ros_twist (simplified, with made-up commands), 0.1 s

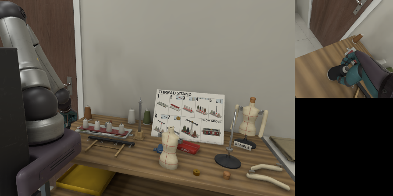R 409 173 83, 0 0 -100, 92 39 0, 38, tips 15 17 125, 24 70 125, 6 68 126, -10 40 66, -21 39 60. Base. Camera -409 -461 507, 94 23 -24, 24 -97 5

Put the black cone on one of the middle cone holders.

twist: {linear: {x: -0.001, y: 0.000, z: 0.022}, angular: {x: 0.00, y: 0.00, z: 0.00}}
gripper: {position: 0.019}
thumb: {thumb_x: 0.010, thumb_y: 0.079, thumb_z: -0.021}
index: {index_x: -0.003, index_y: -0.038, index_z: -0.006}
middle: {middle_x: 0.000, middle_y: -0.034, middle_z: -0.010}
ring: {ring_x: 0.000, ring_y: 0.000, ring_z: -0.015}
little: {little_x: -0.003, little_y: 0.003, little_z: -0.019}
cmd_vel: {linear: {x: 0.000, y: 0.000}, angular: {z: 0.00}}
